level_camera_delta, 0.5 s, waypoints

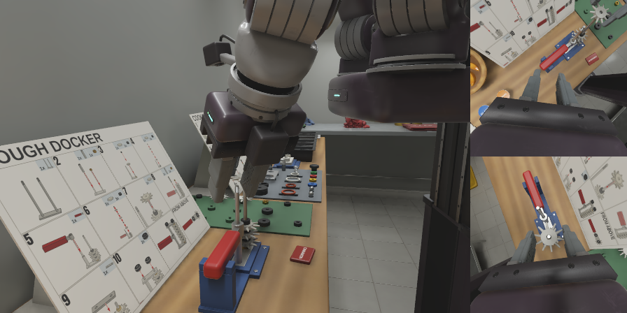R 16 155 609, -25 85 -47, -89 0 46, 54. L -5 112 379, -23 84 49, 91 1 41, 33. Base. Camera 326, 0 19 98, 100 2 0

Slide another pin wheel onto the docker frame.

R501520500500500500488 L500500500 B500500500
